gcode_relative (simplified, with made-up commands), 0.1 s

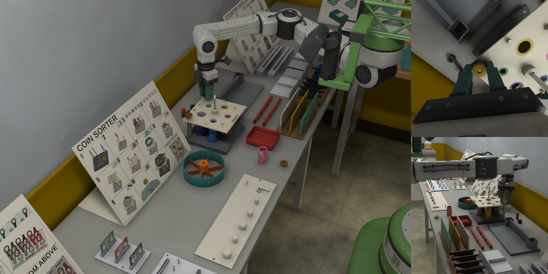R 905 103 126, 0 0 -100, -86 51 0, 32. Base. Camera 228 1434 1098, 36 -70 -62, -89 -45 -1

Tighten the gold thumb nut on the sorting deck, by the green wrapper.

G91 G1 X-0.1 Y1.0 Z-0.3 A0.0 B0.0 C6.4 S32.1
